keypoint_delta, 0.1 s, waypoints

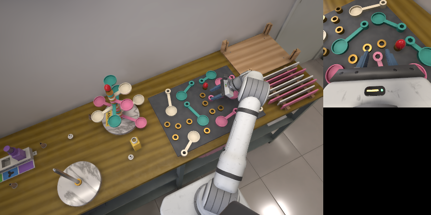R 246 1131 709, -70 71 3, 5 0 100, 48. Base. Camera 1193, -4 87 48, 100 5 0

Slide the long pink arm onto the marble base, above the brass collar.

R500507500 B500500500
